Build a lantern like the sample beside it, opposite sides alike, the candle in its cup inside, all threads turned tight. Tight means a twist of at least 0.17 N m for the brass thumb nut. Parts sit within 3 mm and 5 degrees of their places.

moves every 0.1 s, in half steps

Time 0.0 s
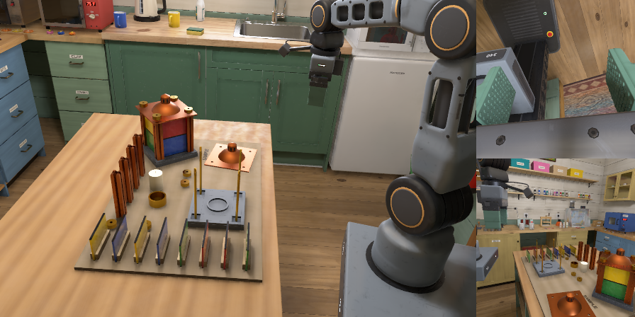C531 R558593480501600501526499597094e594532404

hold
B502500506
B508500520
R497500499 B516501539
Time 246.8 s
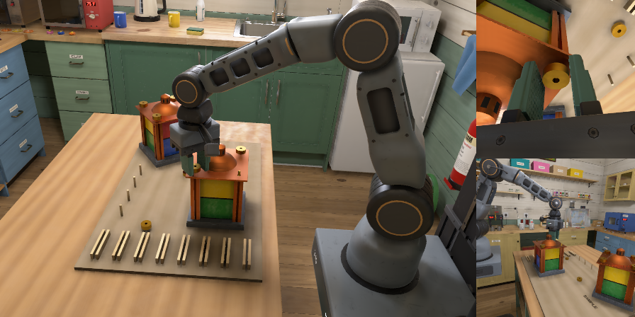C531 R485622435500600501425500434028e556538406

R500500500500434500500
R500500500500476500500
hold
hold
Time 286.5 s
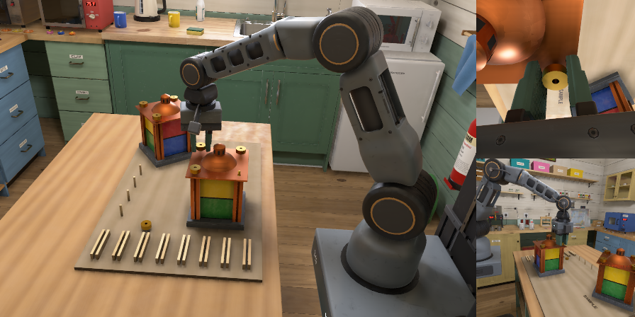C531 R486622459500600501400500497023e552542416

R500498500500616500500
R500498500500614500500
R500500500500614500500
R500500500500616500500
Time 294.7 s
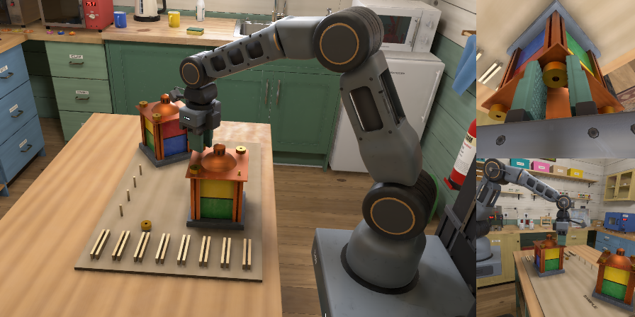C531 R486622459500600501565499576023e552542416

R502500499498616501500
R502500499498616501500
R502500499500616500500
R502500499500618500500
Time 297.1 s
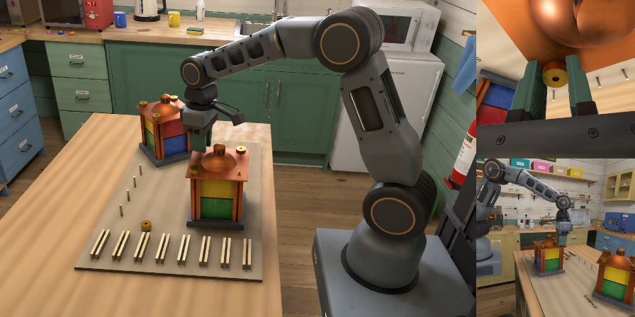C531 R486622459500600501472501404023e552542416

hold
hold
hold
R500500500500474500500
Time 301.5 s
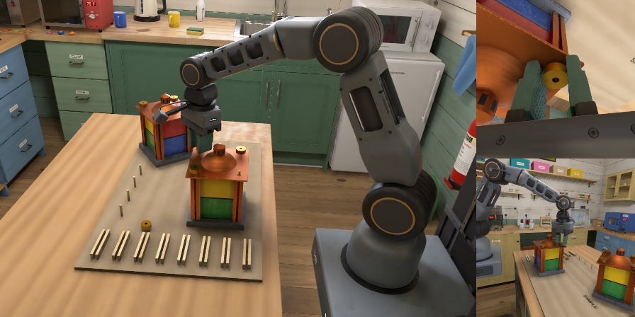C531 R486622459500600501443499582024e552542416

R503500501500616500500
R503500501500616500500
R502500499500616500500
R502500499500616500500
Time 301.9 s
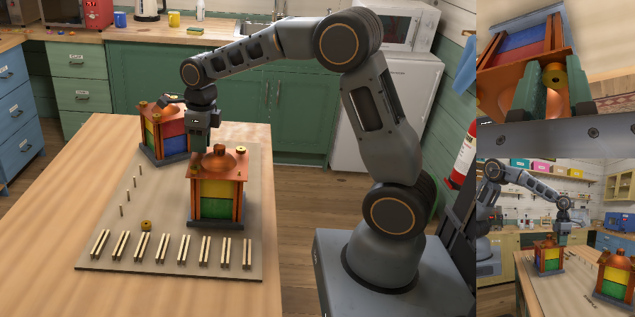C531 R486622459500600501527499596024e552542416

R502500499500614500500
R502500499498616501500
R502500499498614501500
R502500499500616500500
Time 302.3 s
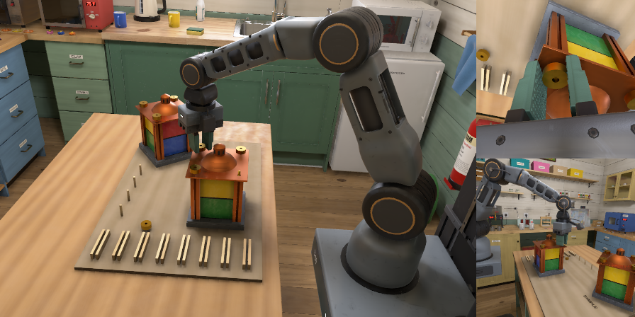C531 R486622459500600501591500541024e552542416

R502500499500616500500
R502500499500616500500
R502500499498616501500
R502500499498616501500
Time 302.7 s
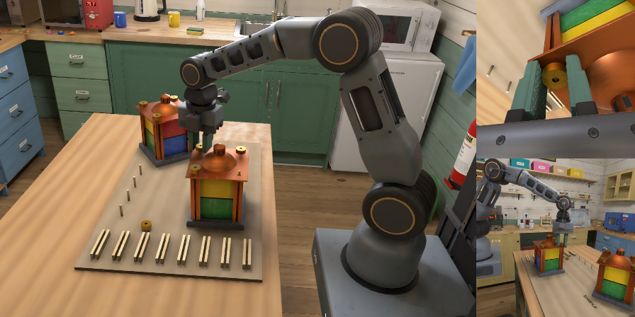C531 R486622459500600501590501456024e552542416

R502500499500616500500
R500500500500618500500
R500500500500616500500
R500500500500616500500
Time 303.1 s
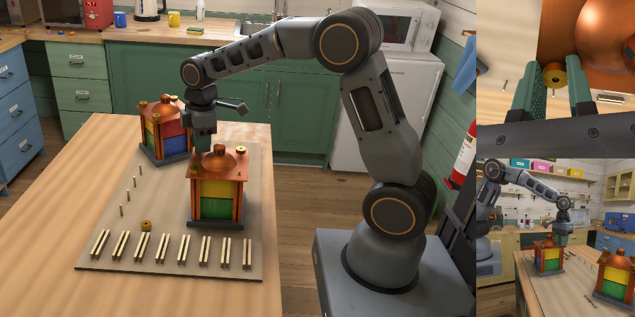C531 R486622459500600501523501403024e552542416

R500500500500616500500
R500500500500590500500
R500500500500544500500
hold
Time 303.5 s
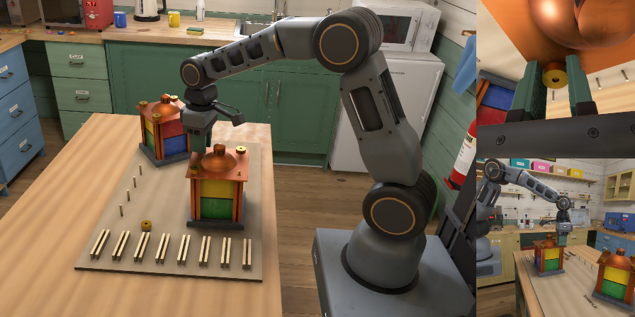C531 R486622459500600501471501404024e552542416

hold
R500500500500500500510
R500500500500500500505
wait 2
R500500500500492500500
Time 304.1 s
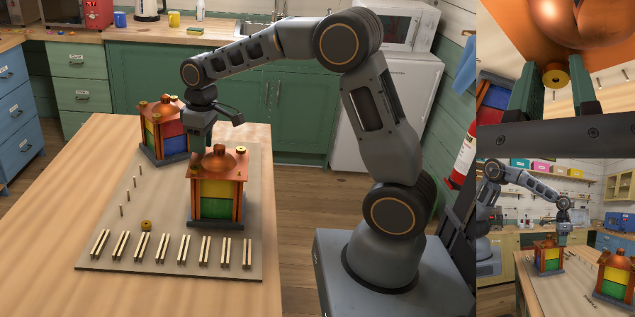C531 R486622459500600501471501404029e552542416

R500498500500450500500
R500496500500408500500
R500496500500388500500
R500498500500386500500
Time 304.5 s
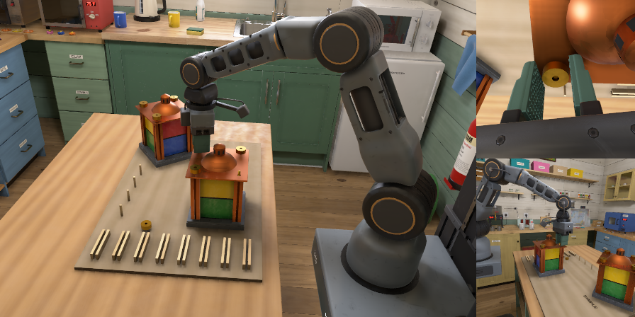C531 R486622459500600501529501404029e552542416

R500500500500384500500
R500500500500384500500
R500500500500386500500
R500500500500384500500
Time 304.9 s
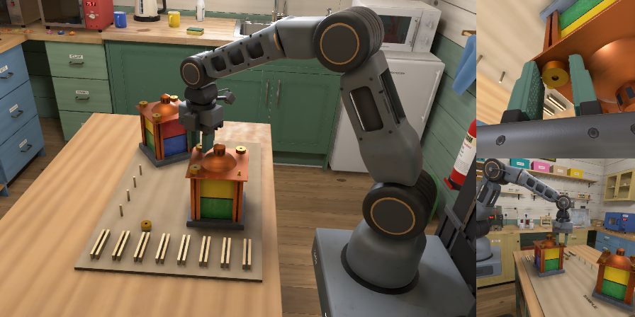C531 R486622459500600501592501461029e552542416

R500500500500384500500
R500500500500386500500
R500500500500384500500
R500500500500384500500
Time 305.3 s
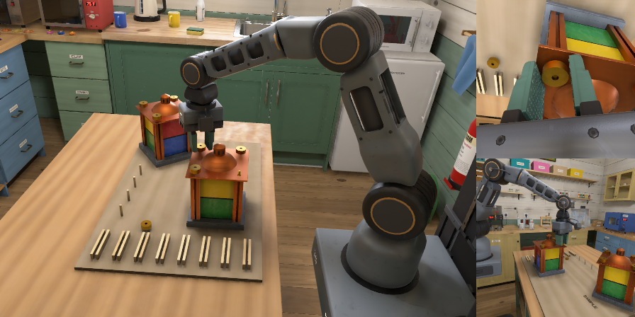C531 R486622459500600501589500546029e552542416

R500500500502384499500
R500500500502386499500
R500500500500386500500
R500500500500384500500
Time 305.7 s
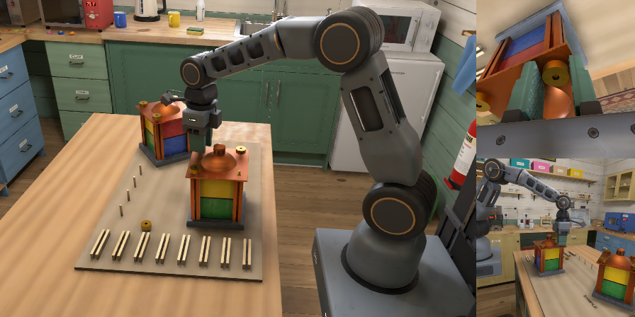C531 R486622459500600501521499598029e552542416

R500500500500382500500
R500500500500384500500
R500500500500386500500
R500500500502384499500
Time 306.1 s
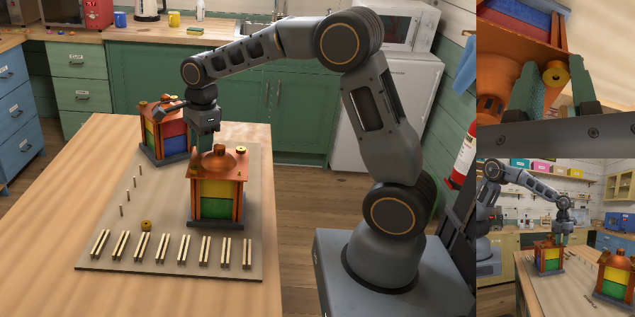C531 R486622459499600501437499578029e552542416

R500500500502384499500
R500500500500386500500
R500502500500386500500
R500502500500384500500
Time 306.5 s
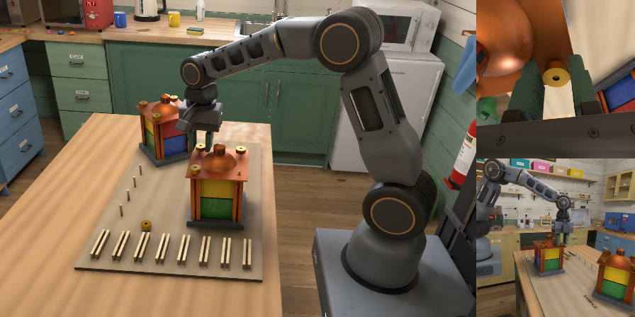C531 R486622459500600501400500501029e552542416

R500504500500386500500
R500504500500390500472
R500502500500432500500
R500500500500478500500
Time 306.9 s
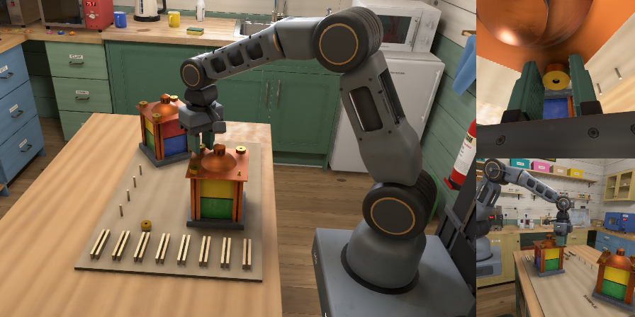C531 R486623459500600501424500435026e552542416

hold
hold
hold
R501500502500508500500
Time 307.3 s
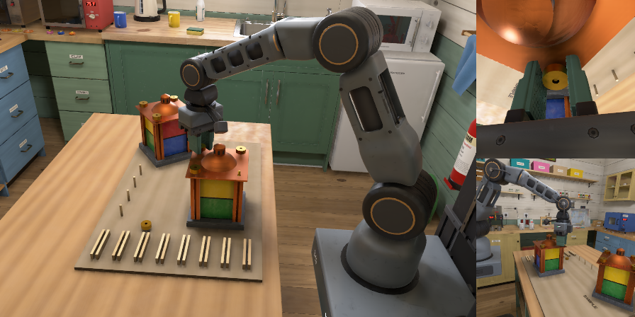C531 R486623459500600501425500434024e552542416

R500500500500548500500
R500500500500590500500
R501500502500608500500
R501500502500614500500
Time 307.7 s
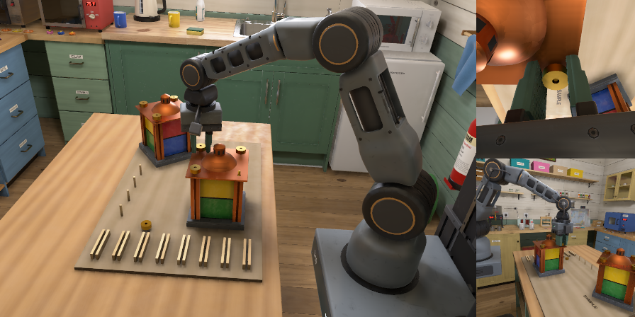C531 R486623459500600501400500495024e552542416

R501500502500614500500
R501500502500612500500
R503500501500612500500
R503500501500606500500
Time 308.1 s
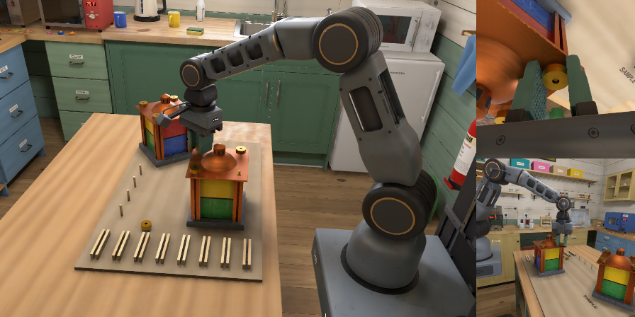C531 R486623459500600501431499572024e552542416

R503500501500580500500
R503500501500548500500
R503500501500534500500
R503500501500532500500
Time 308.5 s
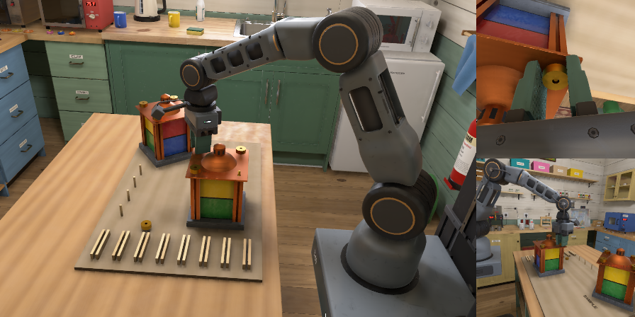C531 R486623459499600501462499593024e552542416

R503500501500532500500
R503500501500530500500
R502500499500530500500
R502500499500532500500
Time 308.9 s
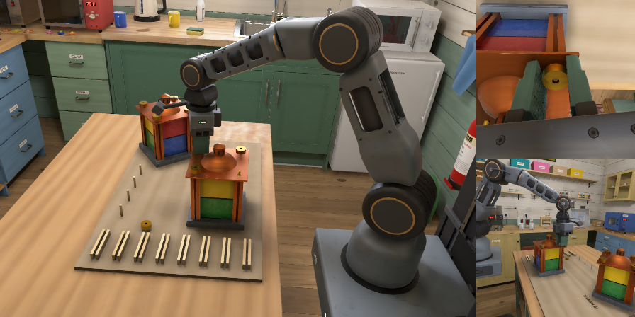C531 R486623459499600501486499599024e552542416

R503500501499532498500
R503500501499532498500
R503500501500532500500
R502500499500530500500
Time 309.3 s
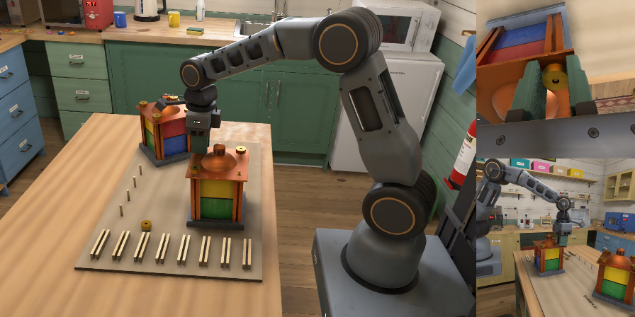C531 R486623459500600501510499600024e552542416

R502500499500518500500
hold
hold
R502500499500518500500
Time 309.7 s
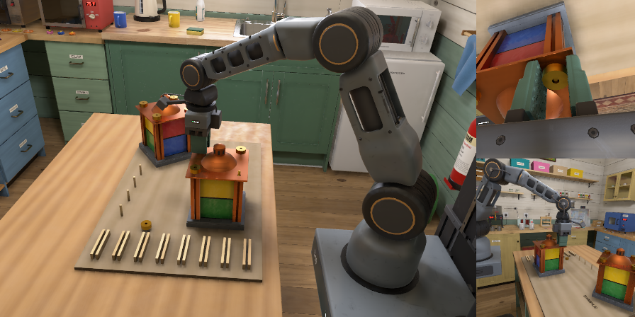C531 R486623459500600501516499599024e552542416

R502500499500532500500
R500500500500538500500
R500500500500536500500
R500500500500522500500
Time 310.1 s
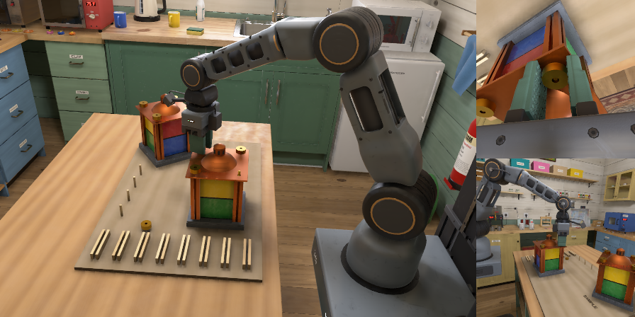C531 R486623459500600501541499591024e552542416

hold
hold
R500500500500516500500
R500500500500532500500
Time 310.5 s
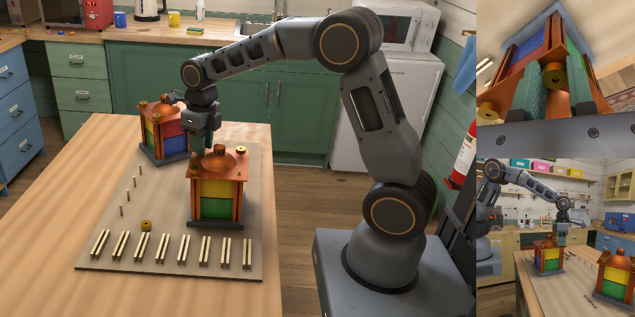C531 R486623459500600501549499587024e552542416

R500500500500536500500
R500500500500534500500
R501500502500522500500
hold
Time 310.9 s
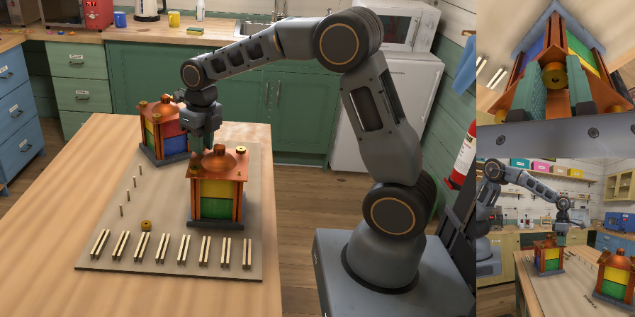C531 R486623459500600501564499577024e552542416

hold
R500500500500502500510
R500500500500502500505
hold
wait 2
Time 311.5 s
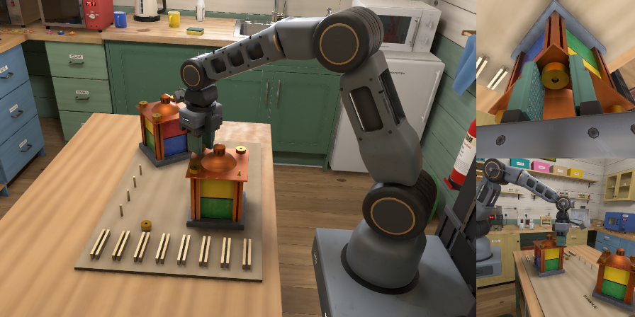C531 R486623459500600501565499576029e552542416

hold
R497474497
R490450491500496500509
R474448473500468500500
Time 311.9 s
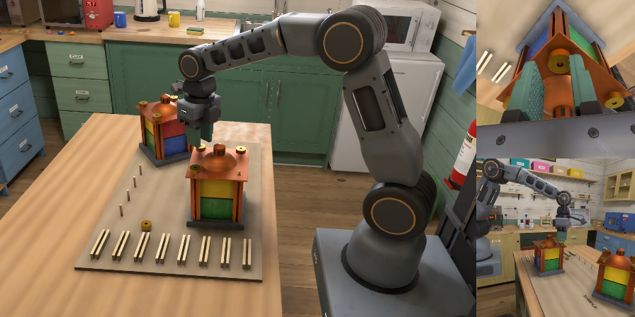C531 R485616458500600501562499579029e553541415

R455460456500440500500
R446474447500428500500
R447488444499426498500
R453510450499426498500
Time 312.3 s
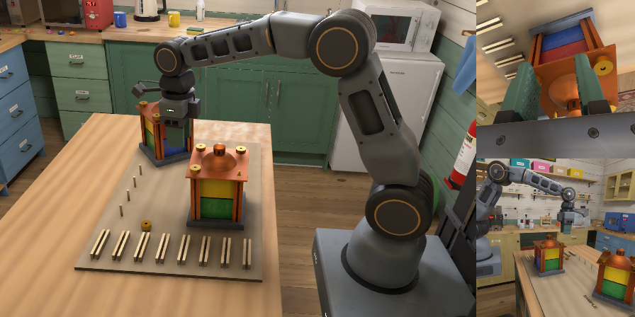C531 R473611446500600501512499599038e549543412

R458532457498426501500
R464554464498426501500
R470570468500426500500
R473580471501426502500
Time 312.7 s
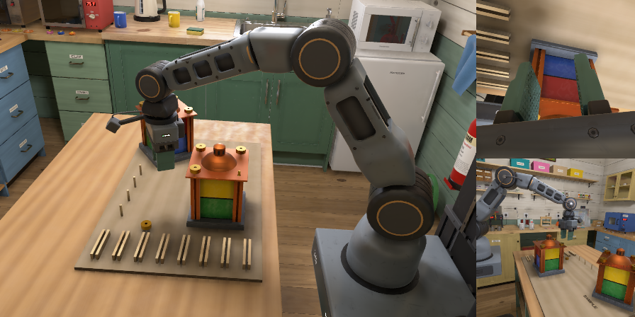C531 R465624438500600501456499590038e541547411

R474580473500426500500
R474580473500426500500
R473582471498426501500
R476578472498428501500
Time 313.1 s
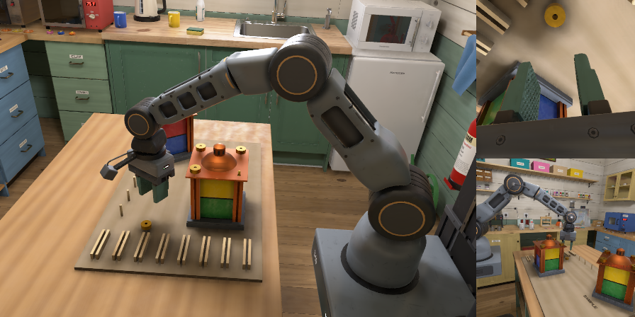C531 R460642432500600500415500552038e533554411

R476572474501432502500
R483554481501450502500
R490534489500468500500
R494516496500484500500
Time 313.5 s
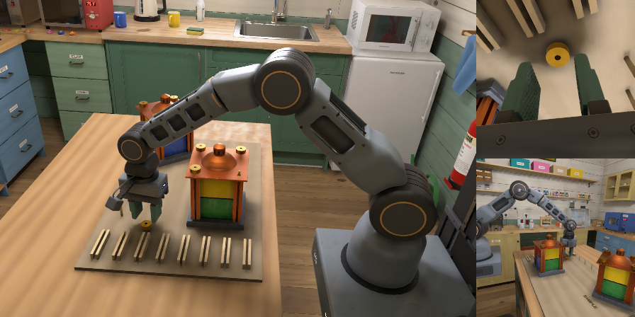C531 R456653428500600501402500521038e526560410

hold
hold
hold
R499514498
R497530497
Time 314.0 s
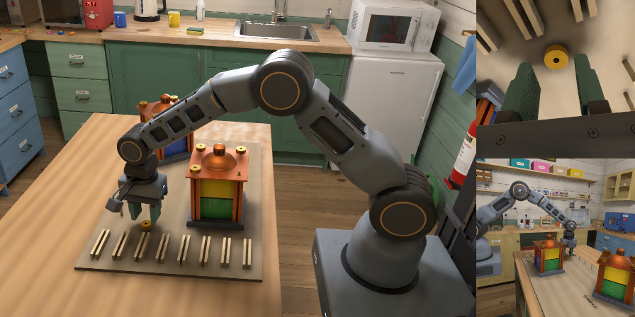C531 R456654428500600501402500520038e526561410

R497536497
R500528500
R502516499
hold
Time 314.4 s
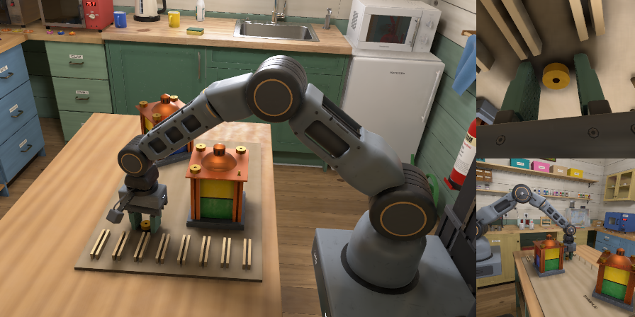C531 R455660428500600501402500520038e523564410

R500500500
R500500500500500500463
hold
hold
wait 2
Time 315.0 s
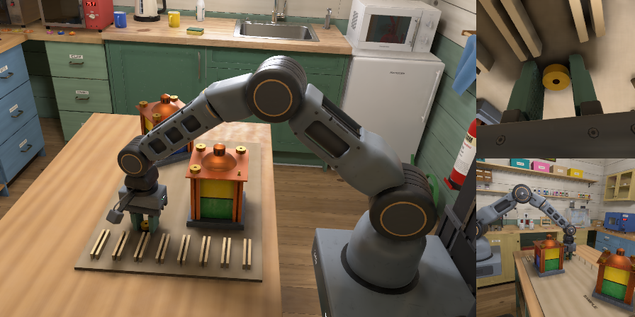C531 R455660428500600501402500520025e523564410

hold
hold
hold
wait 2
R501476502
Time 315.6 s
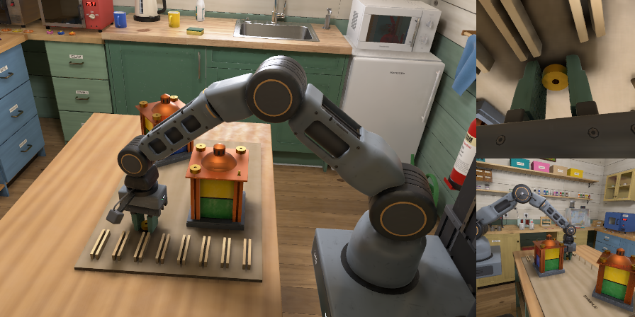C531 R456660428500600501402500520024e523564410

R503450501500498500500
R511430501500490500500
R518422502500478500500
R525410504500470500500
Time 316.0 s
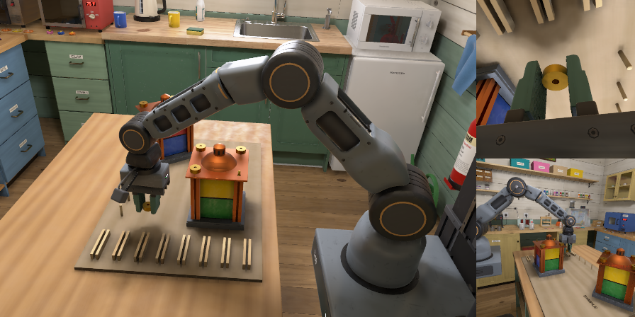C531 R458644428500600501400500509024e530556409

R530404502500466500500
R532400502500464500500
R535402503499462498500
R544408506499460498500
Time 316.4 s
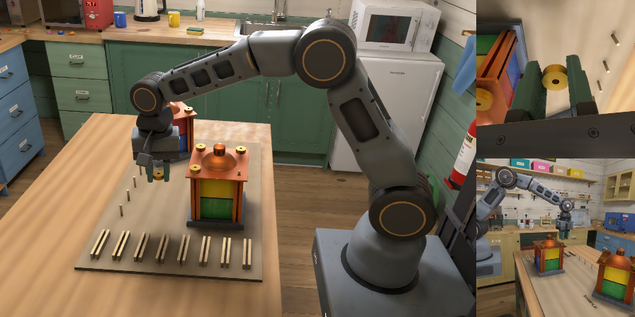C531 R466622429500600501402500481024e541546407

R560422507500460500500
R577444508500458500500
R592466509500458500500
R601488510499462498500
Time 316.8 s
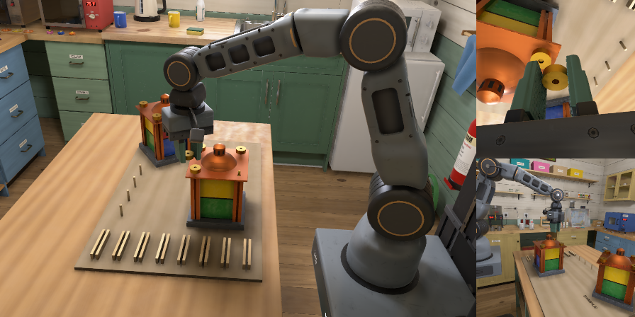C531 R484611431499600501413500451024e558537404

R603500511499464498500
R601508512500464500500
R594512510500466500500
R575512508501474497500
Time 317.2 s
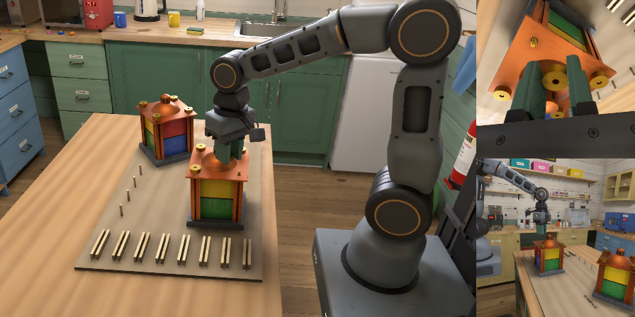C531 R506613433499600500428500430024e575532399

R549508507501482497500
R522506503
hold
R500500500500500500500
hold
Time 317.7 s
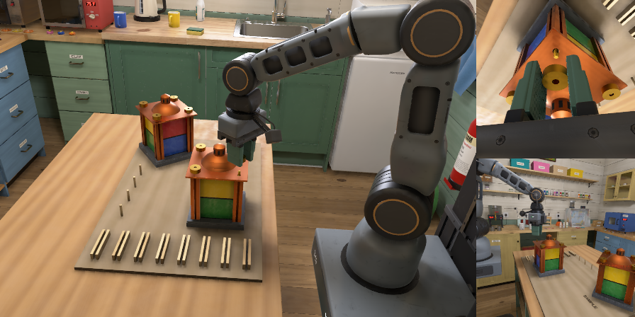C531 R510614433500600501432501426024e579532398

R500502500
R500516500
R500530500
R500528500
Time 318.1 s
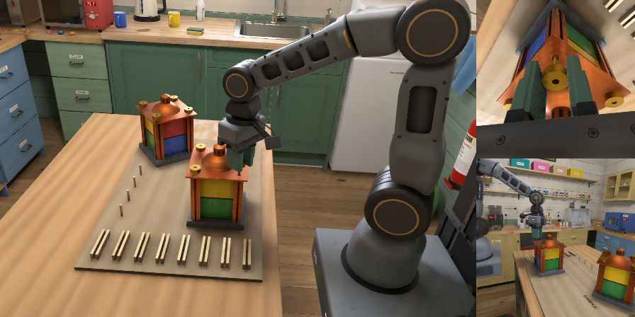C531 R510618433500600501432501426024e578532398

R500520500
R500514500
R500512500
hold
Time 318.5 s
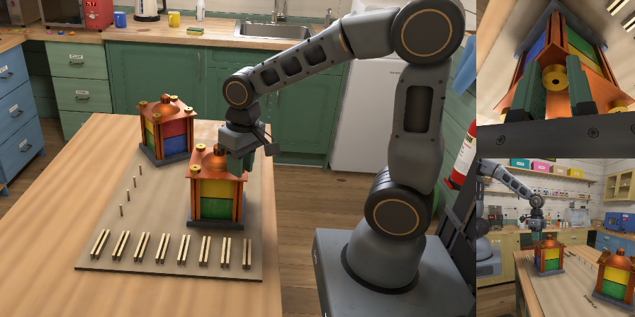C531 R510622433500600501432500426024e576532399

hold
hold
R500502500
R500504500
hold
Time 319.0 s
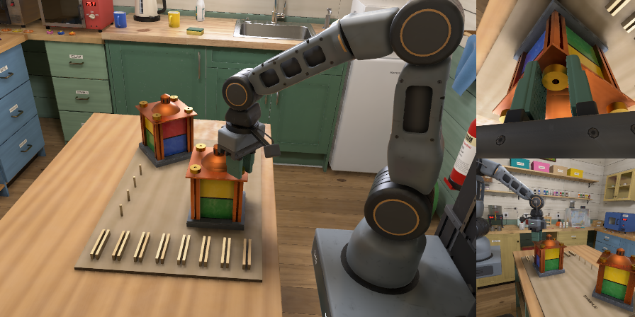C531 R510622433500600501432501426024e576532399

R500500500500508500500
R500500500500550500500
R500500500500592500500
R500500500500610500500
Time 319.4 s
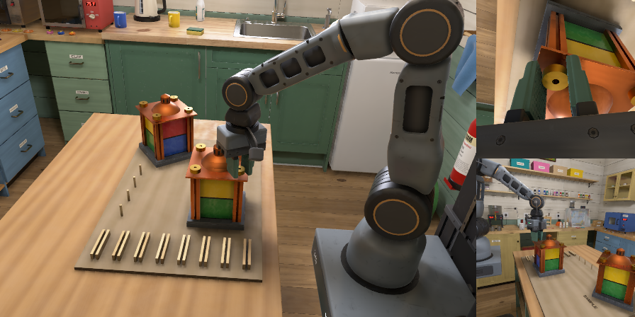C531 R510622433500600501406500465024e576532399

R500500500500616500500
R500500500500616500500
R500500500500616500500
R501500502500616500500
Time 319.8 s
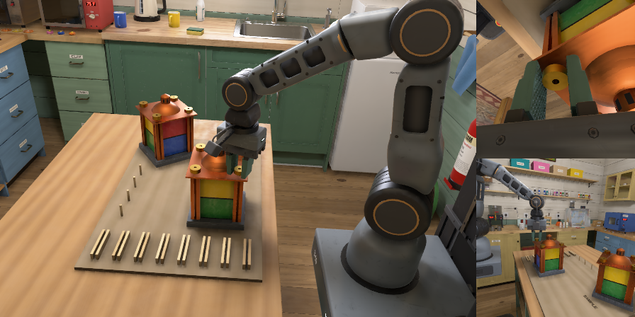C531 R510622433500600501414499551024e576532399

R503500501500614500500
R502500499500614500500
R502500499500616500500
R502500499500614500500
